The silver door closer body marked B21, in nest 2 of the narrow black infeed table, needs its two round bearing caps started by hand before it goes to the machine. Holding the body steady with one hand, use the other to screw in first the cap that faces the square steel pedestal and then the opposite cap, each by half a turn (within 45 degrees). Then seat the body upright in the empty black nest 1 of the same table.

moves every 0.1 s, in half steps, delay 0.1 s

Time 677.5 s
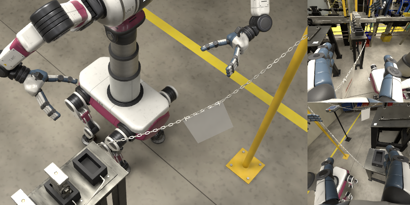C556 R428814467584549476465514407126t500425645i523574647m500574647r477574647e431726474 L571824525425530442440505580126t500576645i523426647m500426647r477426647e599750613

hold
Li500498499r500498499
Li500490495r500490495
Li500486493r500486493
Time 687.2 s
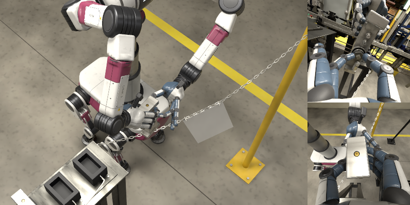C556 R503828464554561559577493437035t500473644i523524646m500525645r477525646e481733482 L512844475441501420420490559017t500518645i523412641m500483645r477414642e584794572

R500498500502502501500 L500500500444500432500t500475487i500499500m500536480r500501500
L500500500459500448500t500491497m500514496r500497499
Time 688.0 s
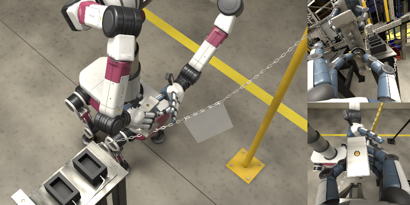C556 R503828464554560559576494436035t500473644i523525646m500525646r477525646e481733482 L512844474440499420425537555026t500522645i523412640m500479646r477417644e584794571

Rt500531487r500479493 L500498500558500569500
L500498500563500578500r500497498
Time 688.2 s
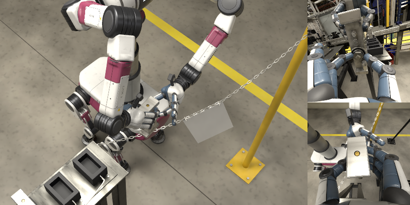C556 R503828464554560559576494436035t500473644i523525646m500525646r477525646e481734482 L512844474440500420421515559026t500523645i523412640m500479646r477416643e584794571

L502498501565500579500r500497498
L502500501565500579500
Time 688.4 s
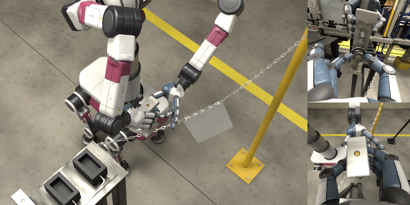C556 R503828464554560559576494436035t500473644i523525646m500525646r477525646e481734482 L512844474440502420424467556027t500523645i523412640m500479646r477417643e584794572

L500500500562500575500t500496500i500487490m500502501r500481486
L500500500547498558500i500486489m500503501
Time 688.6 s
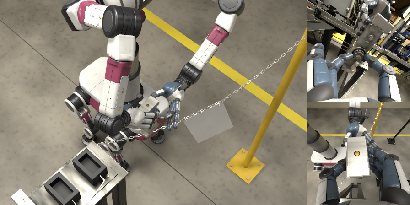C556 R503828464554560559576494436035t500473644i523525646m500525646r477525646e481734482 L512844474439503421434442548027t500523645i523411640m500479646r477416643e585793572

L500498500532498539500t500495500m500503501r500483487e498490495
L500500500516500519500t500500501m500501500
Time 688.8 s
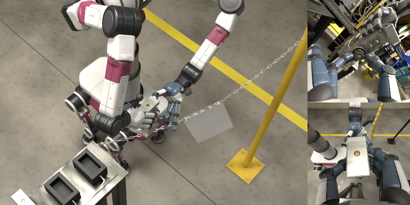C556 R503828464554560559576494436035t500473644i523525646m500525646r477525646e481734482 L512844474439504421447424537024t500521645i523401632m500479647r477402633e585793571

Lt500488496i500501500m500519493r500499499
R500496500 Lt500477489i500506505m500536481r500503502
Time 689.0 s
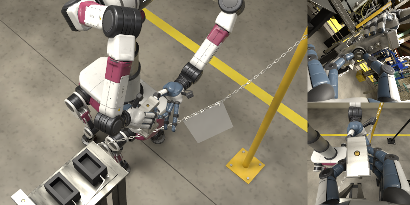C556 R503828464554560559576494436035t500473644i523525646m500525646r477525646e481734482 L512844474439504421451419534024t500521645i523398630m500479647r477398630e584792571

Lt500468482m500544470r500507505
L500500500499500497500i500506505m500542472r500507506
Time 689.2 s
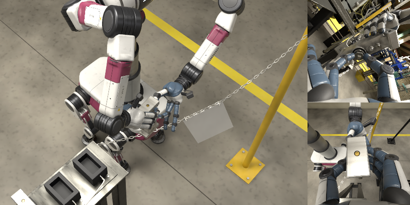C556 R503828464554561559576494436035t500473644i523525646m500525646r477525646e481734482 L512844474438504421451420534018t500519645i523401632m500484645r477402633e584792571

L500500500492500488500t500467481i500506505m500543471r500505504
L500502500480500475500i500507505m500543472r500503502
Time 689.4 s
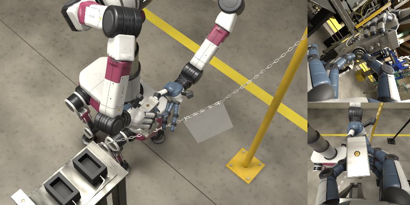C556 R503828464554560559577494436035t500473644i523525646m500525646r477525646e481734482 L512844474438504421449422536017t500519644i523405636m500484645r477408638e584792571

L500502500464500455500i500507504
L500502500450502438500t500468482i500507504r500502501
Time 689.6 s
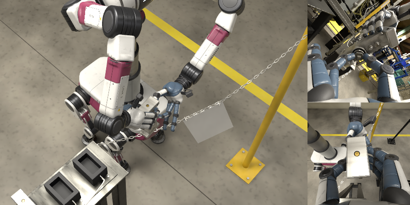C556 R503828464554560559577494436035t500472644i523524646m500525646r477525646e481734482 L512844474439503421442431542017t500518644i523408638m500484645r477409639e584793571

L499502502443502429500i500507504r500503502
L500500500442502426500i500507504r500504502
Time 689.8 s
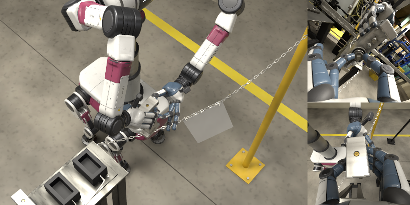C556 R503828464554560559577493436035t500472644i523524646m500525646r477525646e481734482 L512844474439502421428456554017t500518644i523413640m500484645r477411640e584793571

L500500500441502428500i500507504r500504502
L500500500442502431500t500475488i500504502m500535481r500502501
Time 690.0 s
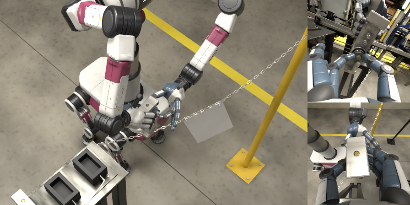C556 R503828464554560559577493436035t500472644i523524646m500525646r477525646e481734482 L512844474439502421421490561017t500518644i523417643m500484645r477413641e584793571

L500500500456500445500t500491497i500499499m500513496r500498499
L500500500471500464500t500501500i500496498m500499500r500497498
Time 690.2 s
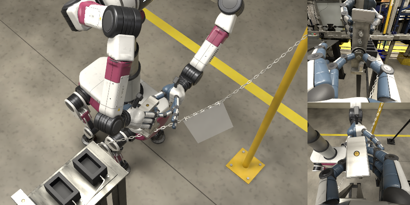C556 R503828464554560559577493436035t500472644i523524646m500524646r477525646e481734482 L512844474438501421423521560018t500518644i523419644m500483645r477414642e584794571

L499500502483500482500t500502500m500498500
L498500499495500496500t500504500m500498500
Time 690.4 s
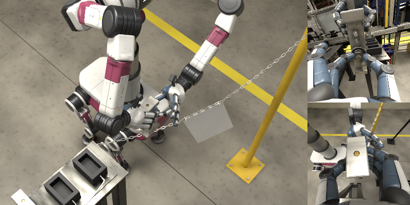C556 R503828464554560558576493436035t500472644i523525646m500525646r477525646e481734482 L512844474439501421426533558021t500520645i523417643m500481646r477413641e584794571

L500500500509500510500
L500498500524498527500
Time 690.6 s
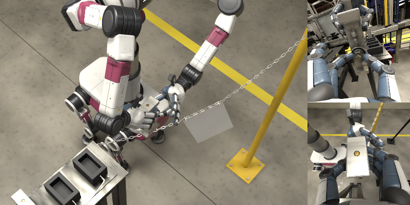C556 R503828464554560558576494436035t500472644i523525646m500525646r477524646e481734482 L512844474439500421426533558024t500522645i523415642m500480646r477412640e584794571

L499498502542498550500e499492497
L499498502556498568500
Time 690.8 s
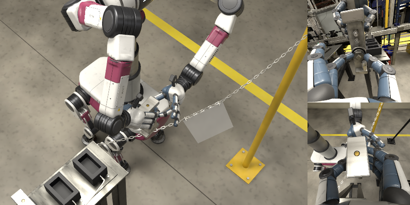C556 R503828464554560559576494436035t500472644i523525646m500525646r477524646e481734482 L512844474439501421422516560025t500523645i523415642m500480646r477412640e584793571

L499498502564498576500
L500500500566496577500
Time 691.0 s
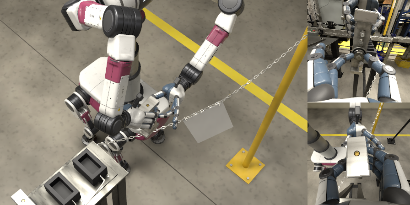C556 R503828464554560559576494436035t500472644i523525646m500525646r477524646e481734482 L512844474439502421422481559025t500523645i523415642m500480646r477412640e584793571

L500500500565496579500m500499499
L500498500562498575500t500495499i500483488m500507498r500486490
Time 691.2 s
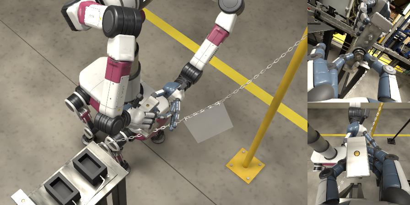C556 R503828464554560559576494436035t500472644i523525646m500525646r477524646e481734482 L512844474439504421432446549026t500523645i523415642m500480646r477412640e585793572

L502498501547498558500t500482493i500487491m500525489r500490493
L502500501532498537500t500471486i500495497m500540477r500498498
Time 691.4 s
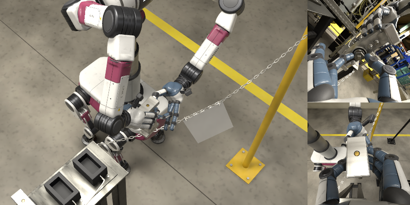C556 R503828464554560559576494436035t500472644i523525646m500525646r477524646e481733482 L512844474438505421450420534022t500522644i523408638m500482645r477406636e585793572

L499500502517500518500t500470484i500504503m500541473r500505504
Lt500468483i500507505m500541473r500507505
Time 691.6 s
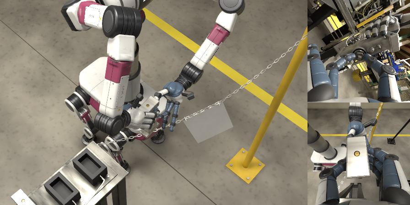C556 R503828464554560559576494436035t500472644i523525646m500525646r477525646e481734482 L512844474438506422459412526018t500520644i523404635m500485644r477405635e585792572

Li500507504m500540474r500507504
Li500506504r500506504
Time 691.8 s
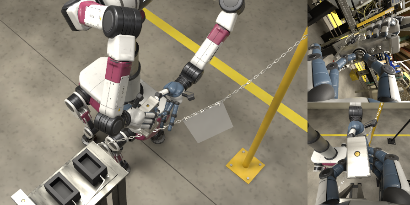C556 R503828464554560559577494436035t500472644i523525646m500525646r477525646e481734482 L512844474438505422460412526017t500520644i523410639m500485644r477410639e585792572

Li500506504r500507504
L500500500494500493500i500507504r500507504
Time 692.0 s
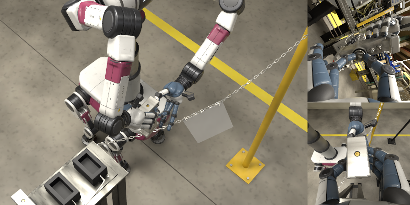C556 R503828464554560559577494436035t500472644i523525646m500525646r477525646e481734482 L512844474438505422460412526017t500520644i523412640m500485644r477412640e585792572

L500500500484500481500i500504502r500505503e500496500
L500500500469502459500r500504502
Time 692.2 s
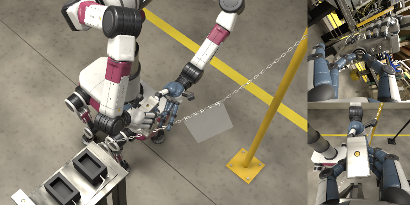C556 R503828464554560559577494436035t500472644i523525646m500525646r477525646e481734482 L512844474438505422457415529017t500520644i523416643m500485644r477416643e585792571

L500500500453502440500i500502501r500503501
L500500500445504430500
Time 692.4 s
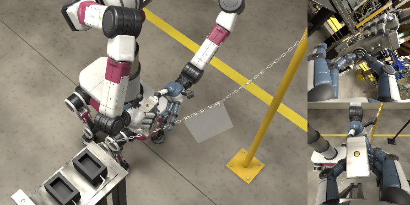C556 R503828464554560559577494436035t500472644i523524646m500524646r477525646e481734482 L512844474438505422443429541017t500520644i523417643m500485644r477418644e585792571

L500498500443504427500i500503501r500503501e499496497
L500498500442504426500
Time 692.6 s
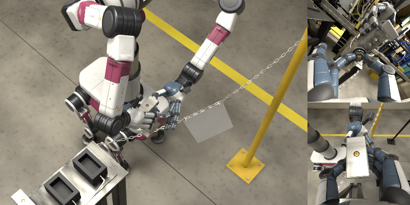C556 R503828464554560559577493436035t500472644i523524646m500524646r477525646e481734482 L512843474438505422428456554017t500520644i523418644m500485644r477420644e585792571

L500498500440504426500
L500498500442504426500i500502501e496494494
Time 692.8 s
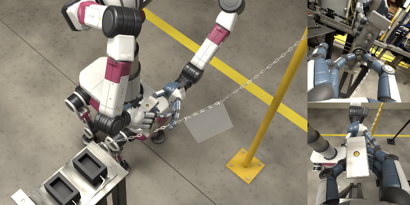C556 R503828464554560559577493436035t500472644i523524646m500524646r477525646e481734482 L512843474438505421422489561017t500520644i523420644m500485644r477421645e585792571

L500498500446502430500t500476489m500532483
L497500501459502448500t500492497i500501500m500512496
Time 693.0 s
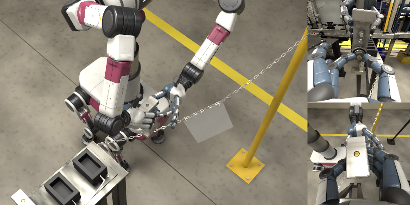C556 R503828464554560559577493436035t500472644i523524646m500524646r477525646e481733482 L512843474438505421424523561017t500520644i523421644m500485644r477421645e584791571

L497500501474502468500t500501500i500499500m500499500
L499500502487500484500t500502500m500498500
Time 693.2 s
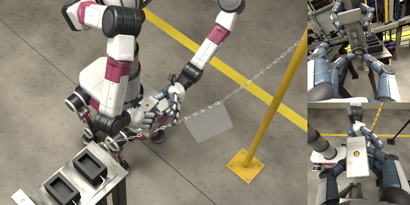C556 R503828464554560559577493436035t500472644i523524646m500524646r477525646e481733482 L512843474439504421430543557018t500520644i523422645m500484645r477421645e584791571

Lt500502500
hold
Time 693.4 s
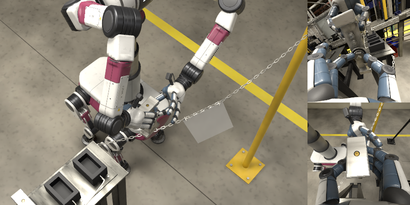C556 R503828464554560559577494436035t500472644i523525646m500524646r477525646e481734482 L512843474439504421432547555022t500522644i523420644m500482645r477421645e584791571

Lt500501500
hold
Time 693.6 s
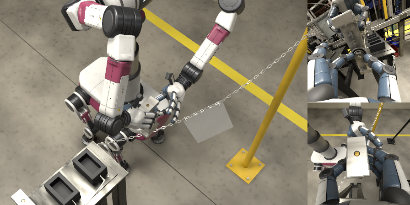C556 R503828464554560559576494436035t500472644i523525646m500524646r477524646e481734482 L512843474439504421432548555024t500523644i523420645m500482645r477421645e584791571

L504498506
L510498513
L522498526502500501500m500502499
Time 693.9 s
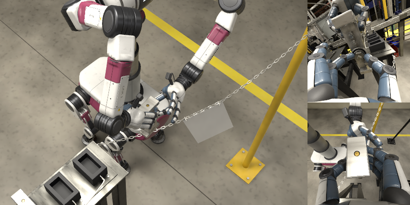C556 R503828464554560559576494436035t500472644i523525646m500525646r477524646e481734482 L513843475439505421432548555024t500523644i523420645m500482645r477421645e585791572

L530496536504498506500i500495497m500499500r500494497
R502496501498504499500 L533496542511494515500t500501500i500488493m500497501r500487493
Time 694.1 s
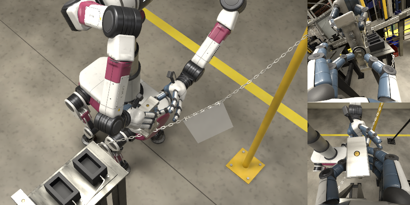C556 R503828464554560559576494436035t500472644i523525646m500525646r477524646e481734482 L515843478439505421431547556023t500523644i523420645m500482645r477421645e588790575

R504496500499510497500 L531496541519492527500i500483489m500496502r500486492
R511498500500522494500 L527498535531486545500t500501501i500484489m500496502r500487491
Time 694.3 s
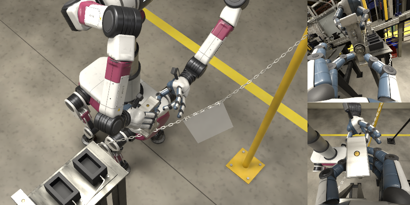C556 R503828464555560557575493434035t500472644i523525646m500525646r477524646e481733483 L519843483441505419426538556025t500523644i523413641m500481645r477414641e591789580

R515498500500532489500 L522500526540480560500t500501501i500488491m500497501r500488491
R523498503499544487500 L517502518546476573500i500493494r500491493
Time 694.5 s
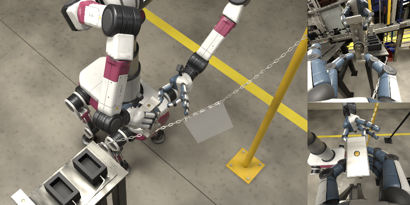C556 R505828464563559552568492427035t500472644i523525646m500525646r477524646e479732483 L522842486446505416418516554028t500524644i523403634m500479646r477407636e594791584

R529498503501554483500e469476502 L516504513546472582500r500492494
R535498504504564480500t500531488m500485495 L518504509540468586500i500498498r500496497
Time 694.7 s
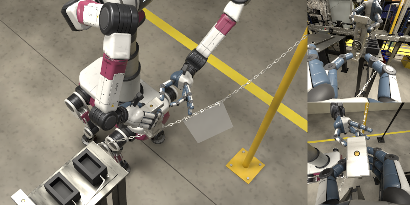C556 R508828464574555539553488416035t500472644i523525646m500524646r477524646e476729483 L524843487452505412413482546029t500524645i523399631m500478647r477401632e595795588

R540498503507570479500 L521504507537468589500
R544498503508572480500 L522504505532468591500
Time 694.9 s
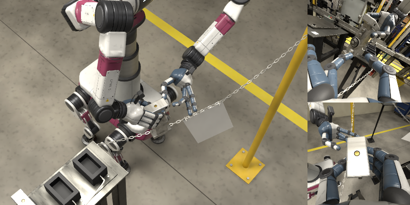C556 R513828464585548520530486406035t500472644i523525646m500524646r477524646e473727483 L526843488462504408420448530030t500524645i523398630m500477647r477398629e596800592

R546498504513572479500 L519504506525470592500
R545500506516572483500e514506502 L520506504520470595500
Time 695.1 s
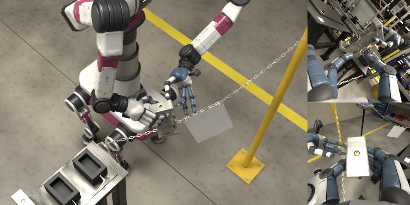C556 R518828463591541498503489401035t500472644i523525646m500524645r477524646e472727482 L529844489472504404441421514030t500524645i523398629m500477647r477398629e596807595

R545500506517572485500e533508514 L521506502514472597500
R550498505518572488500e545504527 L522506500508472596500
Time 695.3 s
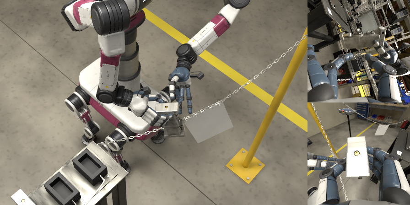C556 R523828463590537476475496403035t500472644i523525646m500524645r477524646e476728484 L531844489481502402472404503030t500524645i523398629m500477647r477398629e594815599

R552496504521572491500e549500544 L520506498504474597500
R552494504522572494500 L519506495496476598500
